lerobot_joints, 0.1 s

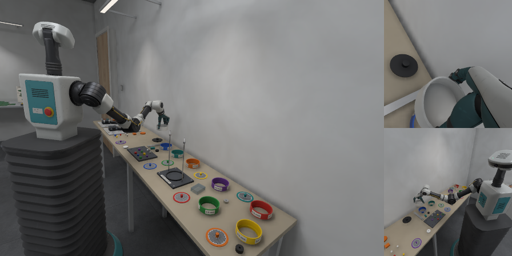R joints 45 14 70 5 -78 9, 643 -372 193, 0 0 -100, 96 -27 0, 96, tips 15 -11 123, 24 101 124, 6 101 126, -11 42 56, -22 42 51. Torso joints 405. Base. Camera -851 -778 609, 96 10 -26, 12 -99 7
{"j1.pos": 44.5, "j2.pos": 14.1, "j3.pos": 70.0, "j4.pos": 4.7, "j5.pos": -77.8, "j6.pos": 9.3, "grip.pos": 100, "thumb_x.pos": 15.3, "thumb_y.pos": -11.2, "thumb_z.pos": 123.3, "index_x.pos": 23.8, "index_y.pos": 101.2, "index_z.pos": 124.3, "middle_x.pos": 6.0, "middle_y.pos": 101.3, "middle_z.pos": 125.6, "ring_x.pos": -10.5, "ring_y.pos": 42.0, "ring_z.pos": 56.0, "little_x.pos": -22.2, "little_y.pos": 42.1, "little_z.pos": 50.9, "t1.pos": 404.6, "forward.pos": 0.0, "left.pos": 0.0, "turn_left.pos": 0.0}

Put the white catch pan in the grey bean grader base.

{"j1.pos": 44.6, "j2.pos": 14.0, "j3.pos": 69.9, "j4.pos": 4.6, "j5.pos": -77.8, "j6.pos": 9.3, "grip.pos": 86, "thumb_x.pos": 16.1, "thumb_y.pos": 16.9, "thumb_z.pos": 127.8, "index_x.pos": 23.0, "index_y.pos": 83.9, "index_z.pos": 127.3, "middle_x.pos": 6.3, "middle_y.pos": 88.5, "middle_z.pos": 126.2, "ring_x.pos": -10.7, "ring_y.pos": 42.2, "ring_z.pos": 55.9, "little_x.pos": -21.8, "little_y.pos": 42.1, "little_z.pos": 50.8, "t1.pos": 404.7, "forward.pos": -26.8, "left.pos": -7.2, "turn_left.pos": -6.5}
